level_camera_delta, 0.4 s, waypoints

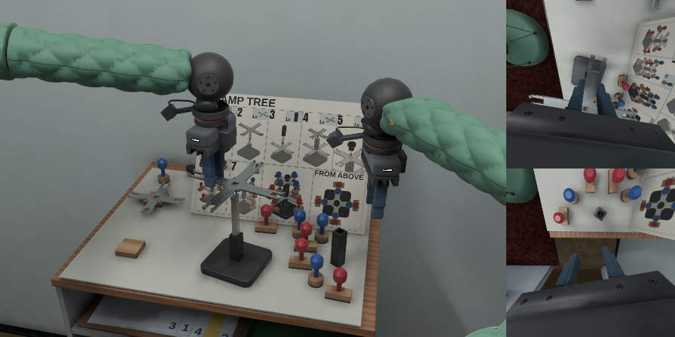R 227 549 863, 0 100 0, -1 0 100, 43. L -84 516 919, 0 100 0, 46 0 89, 22. Camera 726, -1 48 88, 100 1 0

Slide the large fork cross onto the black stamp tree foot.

R469532519500553500500 L499505500500499500478
